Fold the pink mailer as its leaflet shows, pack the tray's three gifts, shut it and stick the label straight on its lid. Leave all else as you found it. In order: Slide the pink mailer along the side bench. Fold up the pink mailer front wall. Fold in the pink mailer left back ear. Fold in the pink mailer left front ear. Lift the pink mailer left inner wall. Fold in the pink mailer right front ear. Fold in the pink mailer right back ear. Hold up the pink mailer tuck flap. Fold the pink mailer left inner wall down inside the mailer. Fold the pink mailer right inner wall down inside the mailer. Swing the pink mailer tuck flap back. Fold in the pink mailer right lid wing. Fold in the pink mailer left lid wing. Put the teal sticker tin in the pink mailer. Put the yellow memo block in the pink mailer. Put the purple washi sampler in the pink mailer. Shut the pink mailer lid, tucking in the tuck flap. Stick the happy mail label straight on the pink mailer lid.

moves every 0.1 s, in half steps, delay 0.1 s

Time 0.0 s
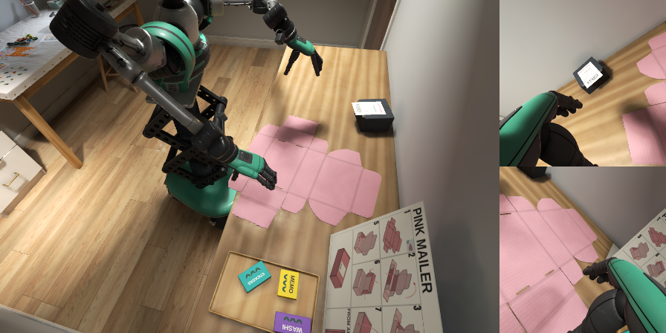C552 R494667367500600501600500491096t515488623i521606624m504606625r487607622l472604602e414559387 L541645471500600499400500510096t515512623i521394624m504394625r487393622l472396602e509615558

hold
B497499500
B490496501
B479491501
R494498499 B469486502
B460482502
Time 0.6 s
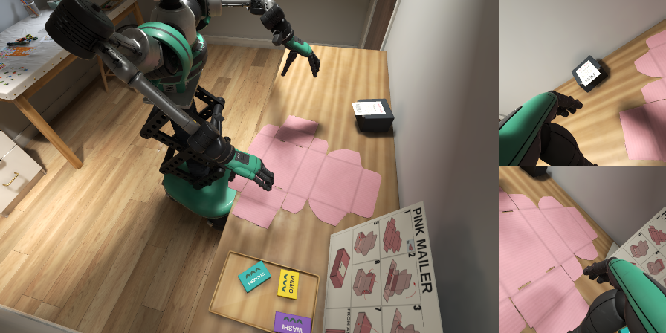C552 R490667366500600500600500491096t515488623i521606624m504606625r487607622l472604602e410559386 L537646470499600499400499510096t515512623i521394624m504394625r487393622l472396602e505615557

B452480502
B447478502
B445477503
B445476504
B446477503
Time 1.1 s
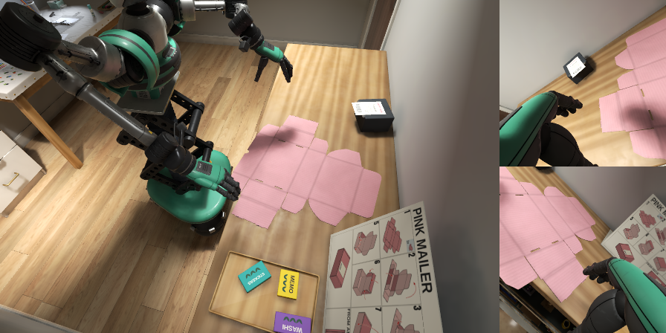C552 R464667358500600501600500492096t515488623i521606624m504606625r487607622l472604602e387559378 L510645463500600499400500509096t515512623i521394624m504394625r487393622l472396602e480615550

B450478502
B456481502
B464484502
B473489502
B484493501
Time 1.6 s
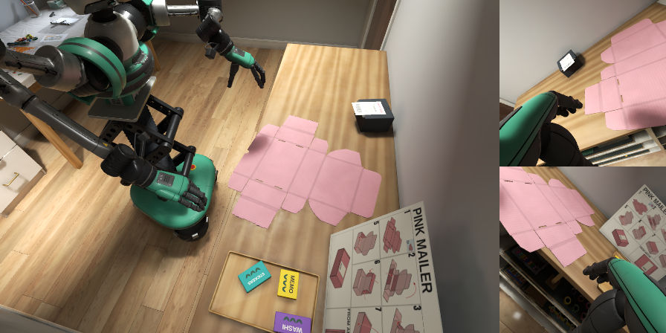C552 R441667350501600501600499493096t515488623i521606624m504606625r487607622l472604602e361559369 L486645455500600500400500508096t515512623i521394624m504394625r487393622l472396602e453615542

hold
hold
hold
hold
hold
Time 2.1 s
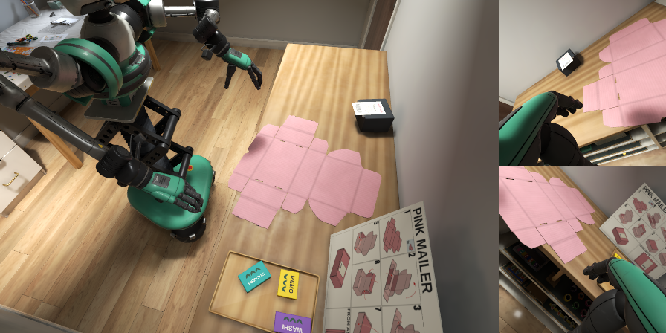C552 R440667350500600501600500493096t515488623i521606624m504606625r487607622l472604602e359559369 L486646455500600499400500508096t515512623i521394624m504394625r487393622l472396602e451615541

L496496500
hold
hold
hold
Rt511507502i500505498m500502500
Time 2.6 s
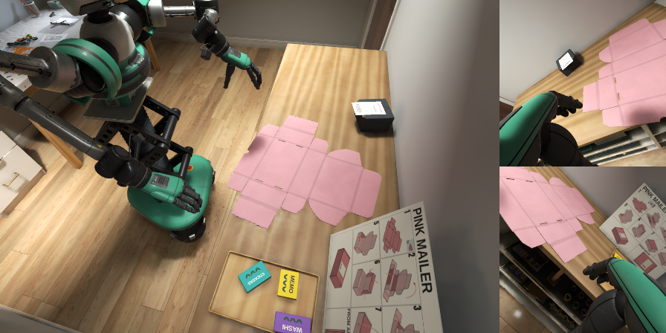C552 R440667350500600501600500493096t515488623i521606624m504606625r487607622l472604602e359559369 L485645455500600499400500508096t515512623i521394624m504394625r487393622l472396602e451615541

Rt543533499i502515493m500510498r500506498l499501499
Rt560563483i504530481m500524494r498514495l496506496
Rt546586463i505529479m500538482r496528485l492513489
Rt502587452i504525478m500535480r496530480l490515487
Rt483557466m501518488r497521484l492513487
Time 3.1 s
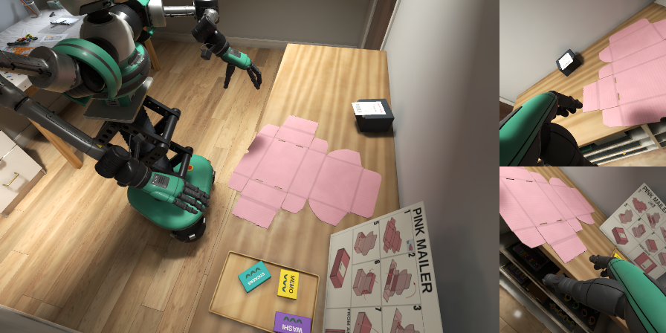C552 R440667350500600501600500493062t580559601i525634607m504638615r485628613l467611598e359559369 L485645455500600499400500508096t515512623i521394624m504394625r487393622l472396602e451615541

Rt484526484i501504496m501507493r499507494
Rt493506497i498493507m500499501l498505495
Rt496491507i491465526m499474515r500481513l498501498
Rt488476512i491434529m499420513r503437517l503469514
Rt478462509i494424519m502400476r506406487l512430504
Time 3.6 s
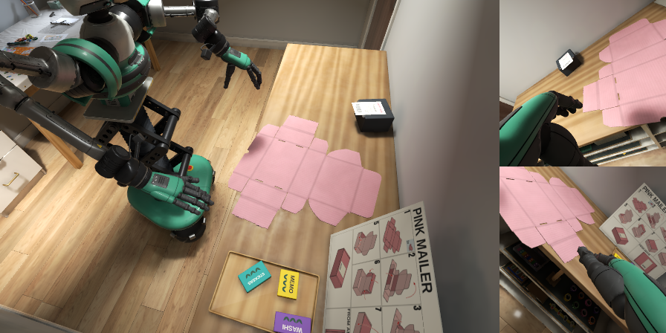C552 R440667350500600501600500493019t558596582i521624615m504635616r483631610l461619590e359559369 L485645455500600499400500508096t515512623i521394624m504394625r487393622l472396602e451615541

Rt467455497i498441505m503425455r506421454l516424475
Rt474466493r504460451l510451458
Rt485482493i499489498
Rt494494497i500496499m500499493r501498492l503499487
Rt497497498i501494498r500501495l502500495
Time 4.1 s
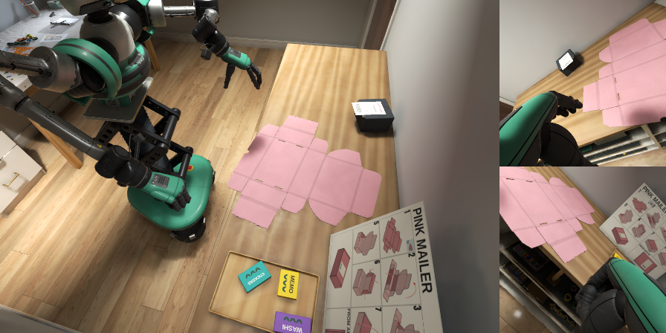C552 R440667350500600501600500493000t524547582i516554626m506544578r490539570l477539563e359559369 L485645455500600499400500508096t515512623i521394624m504394625r487393622l472396602e451615541

Ri501496499 Lt511493502i500495498m500498500
Ri500497499r500501498 Lt542468499i502485493m500490498r499495498l499499499
Rt499499500 Lt559437483i504470481m500476494r498486495l496494496
Lt546414463i505471479m500462483r496472485l492487489
Lt503412452i504475478m500465480r496470480l490485487
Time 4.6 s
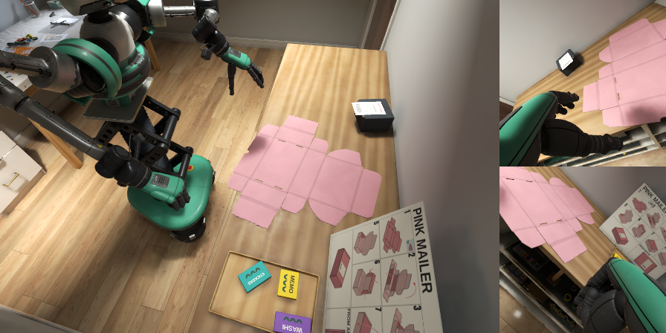C552 R440667350500600501600500493000t521545580i517548625m506544574r490540566l478539560e359559369 L485645455500600499400500508081t566471618i524373613m504377622r486384618l470394601e451615541

Lt485442464m500482488l492487487
Lt480472484i501494493m501491492r499489490l495492492
Lt489492496m501496496r499495495
Lt493497500i500500499l499497496
R502500501 Li500500499m500499498l499498497
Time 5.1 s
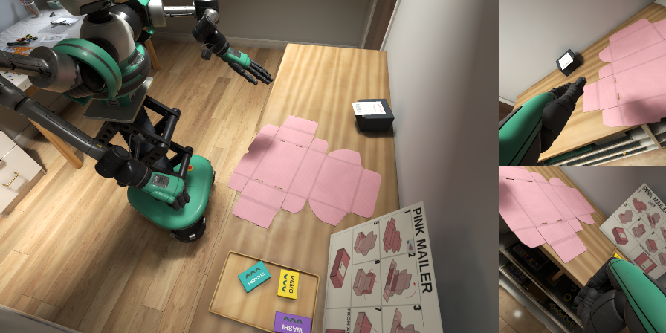C552 R440667350500600501600500493000t521544580i517548625m506544574r490540566l478539560e359559369 L485645455500600499400500508030t558398575i526359600m505347603r483356598l461379588e451615541

R509502505499498497500 Lt498499500i500500499l499498497
R522504510499494495500 Lt500499499
R537506516499488490500 Li501496495l500499499
R550508522498486487500
R562508529498484483500 Lt501500500
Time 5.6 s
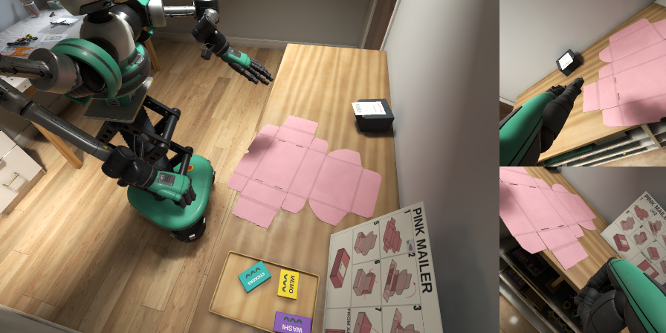C552 R445668352505600500600495498000t521544580i517548625m506544574r490540566l478539560e360561366 L485645455500600499400500508028t556396575i526361602m505347602r482356598l460377585e451615541

R571508534496482479500
R582504542495482476500 Lt499500500i500497496
R589500546494482474500 Lt497499500
R594496549496484470500
R598490550496486467500e518596457 Lt496498500
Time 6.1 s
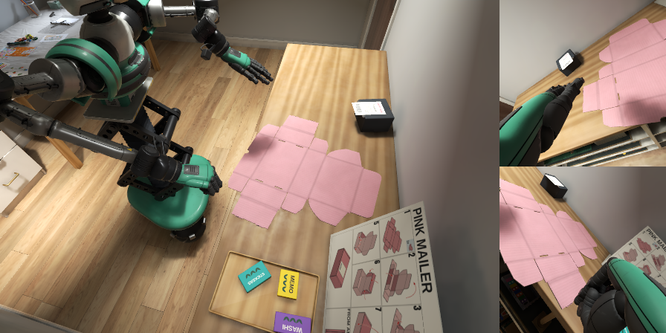C552 R465669362523597499596477513000t521544580i517548625m506544574r490540566l478539560e364574357 L485645455500600499400500508028t555396575i526359601m505347602r482356598l460377585e451615541

R599484548494490467500e517606462 Lt501500500
R598478547494492467500e521612468
R593474542496498467500e523618476
R588468536496502470500e522624485 Lt502501500
R579470527499506474500e525626496 Lt501500500
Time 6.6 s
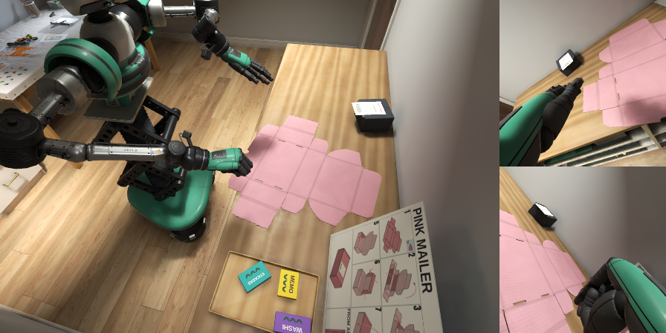C552 R490663373549587497586453520000t521544580i517548625m506544574r490540566l478539560e369598349 L485645455500600499400500508028t556396575i526359601m505347602r482356598l460377585e451615541

R572472518500508477500e528626507 Lt500500499
R562474508501512482500e525620517 Lt499500500
R550488501503514488500e524622527 Lt501500500
R541492493505514491500e521612535 Lt499499500
R531504490505514496500e520604541
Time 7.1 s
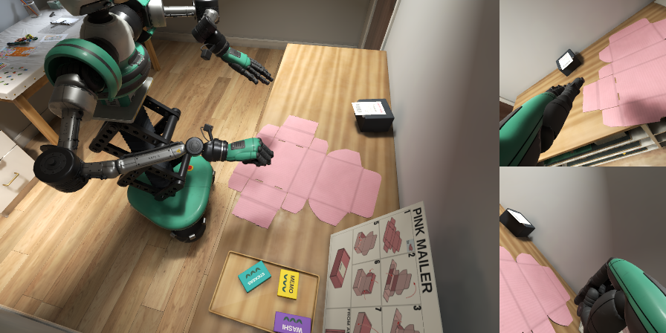C552 R506657375561579492579440513000t521544580i517548625m506544574r490540566l478539560e375628351 L485645455500600499400500508028t557396574i526359601m505347602r482356598l460377585e451615541

R523514488506512501500e517598547 Lt501500500
R515520490507510504500e517590551 Lt499500500
R509524492509508505500e513578554
R504530493508506507500e511568553 Lt497499500
R502532497508504507500e511558550 Lt500500501
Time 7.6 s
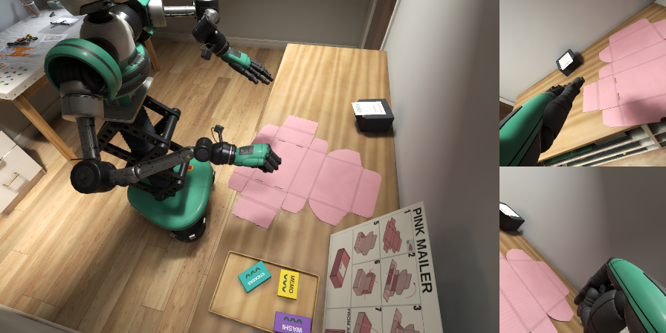C552 R510662372558581492581442501000t521544580i517548625m506544574r490540566l478539560e380651362 L485645455500600499400500508028t557397574i526359601m505347602r482356598l460377585e451615541

R498532499508502507500e509550544 Lt499500500
R497528501508502507500e508540539 Lt502501500
R497522501506502506500e504530533
R499516502505500503500e505520524 Lt498499500
R499510502e503512515 Lt499499500
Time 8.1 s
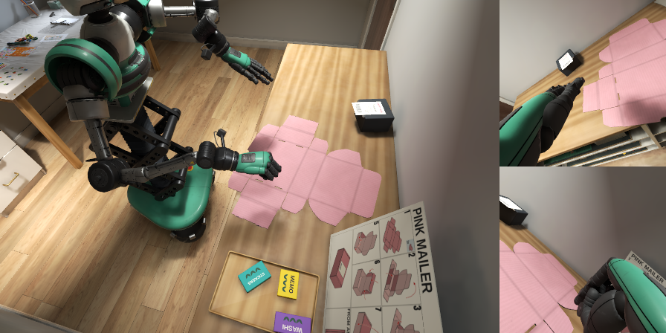C552 R510670372553585497584447496000t521544580i517548625m506544574r490540566l478539560e382663373 L485645455500600499400500508028t557396574i526359601m505347602r482356598l460377585e451615541

R499506502502500501500
hold
Lt501500500
Lt501500500
hold
Lt498500500
hold
